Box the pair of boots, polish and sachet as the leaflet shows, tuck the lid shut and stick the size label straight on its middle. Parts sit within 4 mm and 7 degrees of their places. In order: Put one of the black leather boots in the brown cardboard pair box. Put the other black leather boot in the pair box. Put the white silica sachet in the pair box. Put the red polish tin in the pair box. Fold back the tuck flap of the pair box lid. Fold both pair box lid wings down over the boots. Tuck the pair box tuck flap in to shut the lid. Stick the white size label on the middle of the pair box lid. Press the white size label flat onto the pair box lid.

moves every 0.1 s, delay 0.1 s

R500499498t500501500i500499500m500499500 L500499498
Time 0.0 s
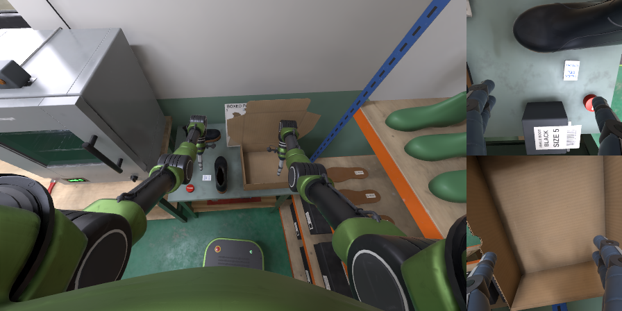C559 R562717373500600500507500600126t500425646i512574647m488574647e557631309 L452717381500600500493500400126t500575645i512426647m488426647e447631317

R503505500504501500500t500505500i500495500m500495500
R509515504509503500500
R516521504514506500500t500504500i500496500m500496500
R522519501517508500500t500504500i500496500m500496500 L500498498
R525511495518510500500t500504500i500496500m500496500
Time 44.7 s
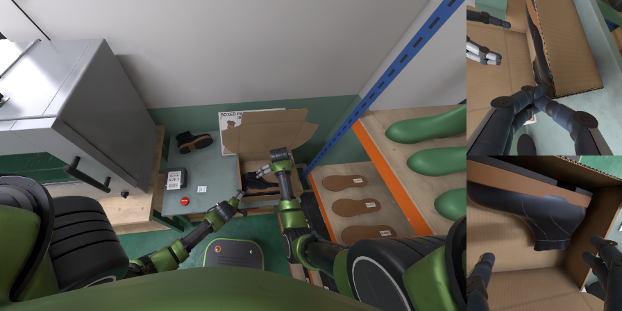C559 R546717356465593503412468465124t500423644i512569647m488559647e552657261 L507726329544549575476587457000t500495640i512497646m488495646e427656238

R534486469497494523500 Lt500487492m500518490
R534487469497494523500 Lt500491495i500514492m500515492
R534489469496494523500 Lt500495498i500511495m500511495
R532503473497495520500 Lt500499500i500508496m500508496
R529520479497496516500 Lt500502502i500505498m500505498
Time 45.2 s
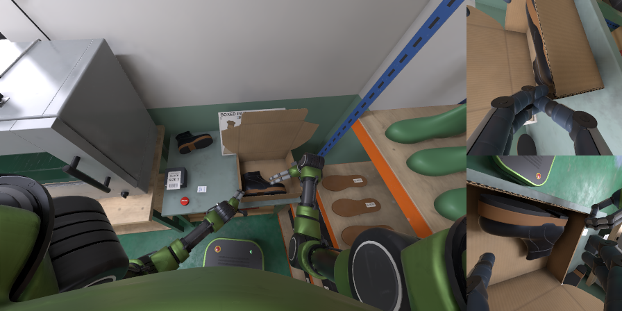C558 R560711343437577495430440461124t500423644i512569647m488559647e557657257 L507726329544549576476587457000t500494640i512497646m488496646e427656238

R521524486498497510500 Lt500504503i500503498m500503498
Lt500508504i500502499m500502499
R504507496 Lm500502499
Lt500507504m500503499
Lt500505503i500505498m500504498
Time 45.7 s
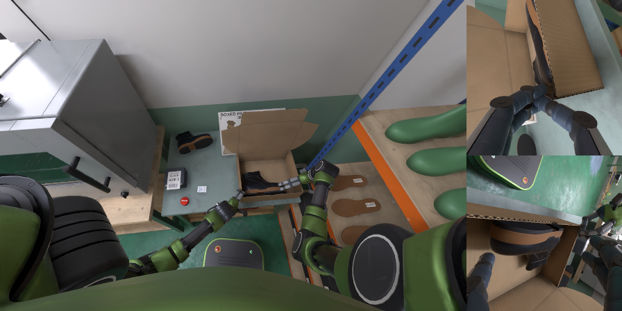C559 R567717338426566490442429460124t500423644i512569647m488559647e560657259 L507725329544549575476587457000t500495640i512496647m488494647e427656238

Lm500505498
hold
Lt500505502
hold
Lm500505498
L499502498t500506503i500503499m500503499
Lt500509504i500501500m500501500
Li500500499m500501500
Lt500509504i500499500m500500499
Li500499500m500500499
Lt500505501i500503498m500503498
R500503499 Lt500496496i500511495m500511495
R499510499 L499503498t500495495i500512494m500513494
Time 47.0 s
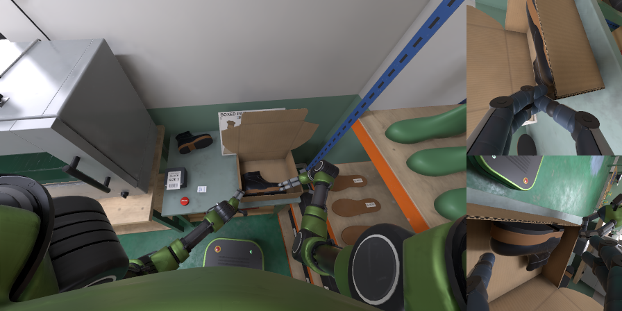C559 R567717338426567490441430460124t500423644i512569647m488559647e560657259 L507725329544549575476587457000t500496639i512496646m488495646e427656238

R499516498 L499503498t500499499i500507497m500508497
R498520498 L499504498t500501502i500504499m500504499
R498520498 Lt500505504i500501500m500501500
R496518498
R495513499 Lt500505504m500502499
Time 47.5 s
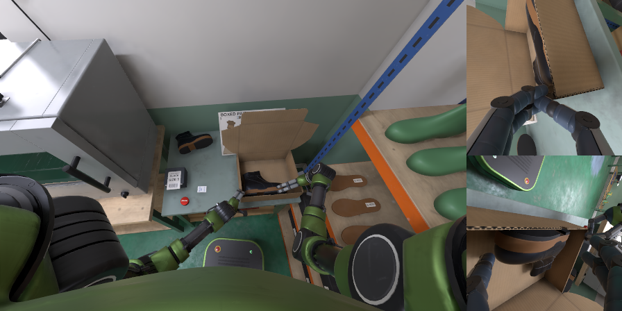C558 R567724337426567490442429460124t500423644i512569647m488559647e560657260 L507726329544549576476587457000t500495639i512497646m488495646e427656238

R494507499 Li500503499m500504499
R493503499 Lt500504503i500504498m500505498
R493500498 Lt500503503i500506498
R493500499 L500504499t500503502i500506497m500506497
R493500499t500501501 Lt500502503
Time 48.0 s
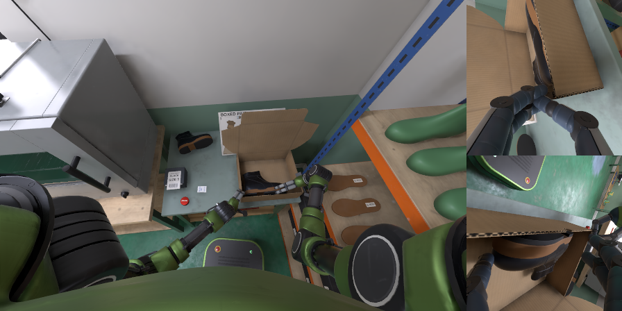C558 R564726337426567491441430460125t500421644i512569647m488559647e560657260 L507726329544549575476587457000t500495639i512496647m488494647e427656238

R494500499t500503502 Lt500503503
Rt500506503 Lt500504504i500505498m500505498
Rt500510505 Lt500504503
Rt500510505 Lt500503502i500506497m500506497
R498500499t500509504 Lt500509505i500503499m500503499
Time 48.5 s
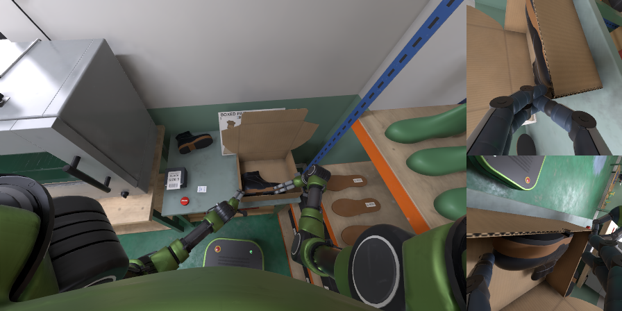C558 R563726337427567491441430460123t500424645i512569647m488559647e559657259 L507726329544549575476587457000t500493640i512495647m488494647e427656239

Lt500502502i500508497m500508497
Rt500507502 L500502500
R502493500t500507502 L499492499t500516508i500494502m500494502
R504486500t500507503 L498481498t500540512i500467506m500470506
R505477500t500506503 L495473500499497500500t500573507i500438501m500439501
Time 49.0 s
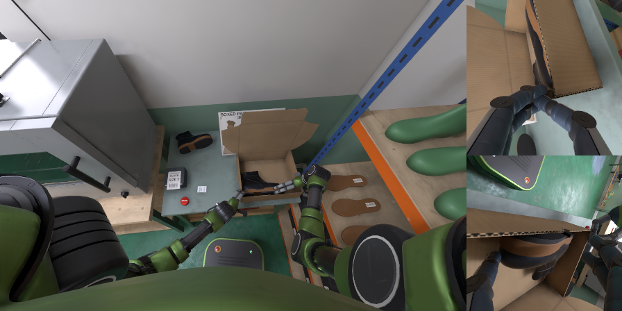C558 R563726337426567491441430460116t500431648i512569647m488559647e559657259 L507725328544549575476587457000t500496642i512494648m488492648e427656238

R503470498 L491471502498494500500t500571501i500444498
R500461496 L484479506495488500500t500567492i500461493m500463494
R495455494t500501500 L477488510492483500500t500562484m500483495
R486458492500498500500 L474491515491479499500t500558478
R476466489500495499500 L477484520492477497500t500508496i500497499
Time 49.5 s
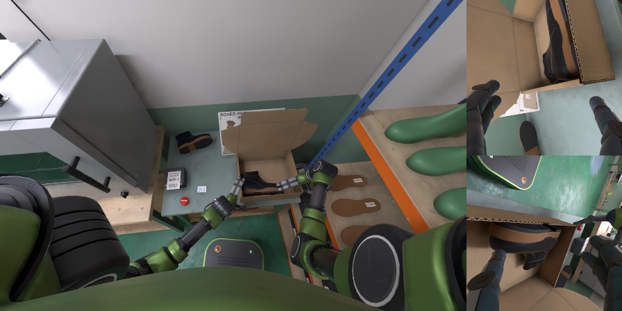C558 R563712336426567491441430460111t500436651i512569647m488559647e558657257 L502715332534553578483585450126t500580642i512431647m488431648e426655237

R468477486500492499500 L478484519493476495500t500488506
R464483484500491499500 L479484518494476494500t500481510
R462488483500490498500 L479485516495476493500
R461489483500490498500 L479486515495476493500
R461490482500490498500 L478486513496476492500
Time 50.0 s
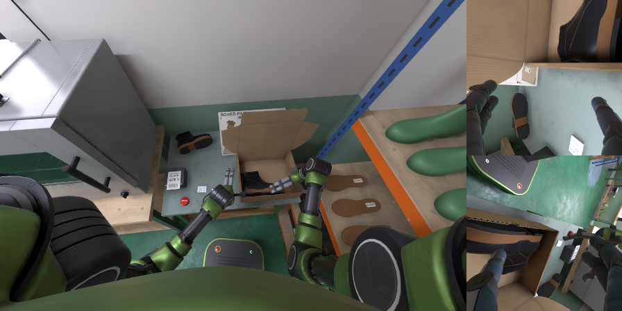C559 R551703330430569483444431454110t500436651i512569647m488559647e554658250 L493709339512559580508580440126t500573645i512429646m488429647e430656238

R461490482501490498500 L477486512497476491500
R462490482501490498500 L477485510497476491500
R462490482501490498500 L476485509498477491500
R462490481500490499500 L477484508498477490500
R462490481500491499500 L476485507498477490500
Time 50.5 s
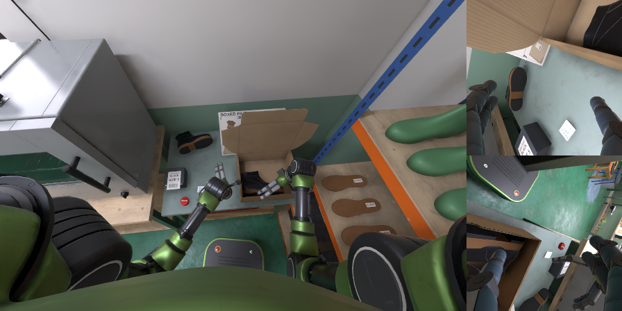C559 R535699323435572474448434446110t500436651i512569647m488559647e553658243 L484703344493562578537574444126t500573645i512429646m488429647e433657238

R462490480501491499500 L476485506498477490500
R463490479501491498500 L475484505498477490500
R463490479501490498500 L475484504498477490500
R463489479501490498500 L475484503498477490500
R464489479501490499500 L475484503498477490500
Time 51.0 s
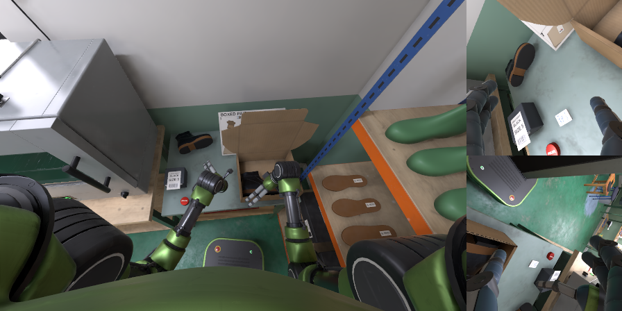C559 R520696315441574467454436438110t500436651i512569647m488559647e553658239 L473697347478567571563565458126t500573645i512429646m488429647e435657238

R464489478501490499500 L476484502498477490500
R464489478501490499500 L475484502498477490500
R465490478501491499500 L475484502499476491500
R475492484501493499500 L475484502499476491500
R486495490501496500500 L475484501499477490500
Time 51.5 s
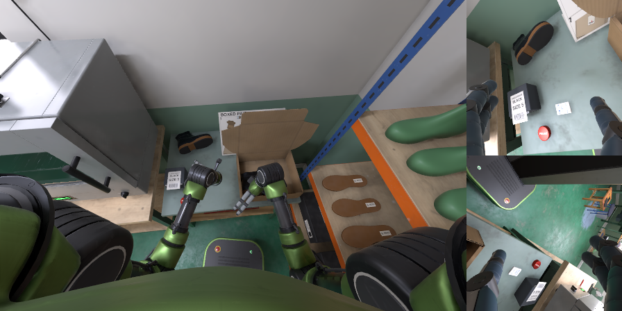C559 R506691307448576460462438432110t500436651i512569647m488559647e555658237 L463691348467573560582554480126t500573645i512429646m488429647e437657238

L475484500498477490500
L475484500498477490500
L475484500498477490500
L475484500499477490500
L474484499499477490500
